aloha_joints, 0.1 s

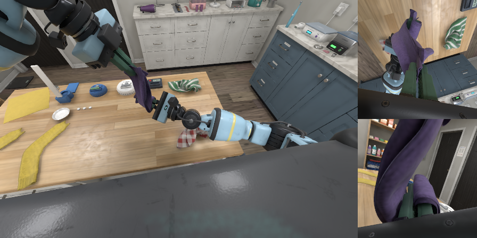R joints 63 28 -72 102 -86 -10 -72, 504 72 1027, 49 86 17, 73 -50 47, 4. L joints 107 33 -64 103 95 -88 -44, 480 66 1169, 15 -43 -89, 87 -36 33, 6. Torso joints 472. Base. Head -10 55. Camera 141 -12 1380, 57 -10 -82, -17 -99 0
[1.873, 0.574, -1.121, 1.806, 1.662, -1.531, -0.772, 0.05, 1.095, 0.484, -1.259, 1.785, -1.505, -0.177, -1.259, 0.04, 0.472, 0.000, 0.000, 0.000, -0.172, 0.958]

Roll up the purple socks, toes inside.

[1.889, 0.549, -1.143, 1.792, 1.645, -1.556, -0.767, 0.06, 1.129, 0.493, -1.299, 1.782, -1.532, -0.205, -1.447, 0.00, 0.471, 0.000, 0.000, 0.000, -0.171, 0.958]
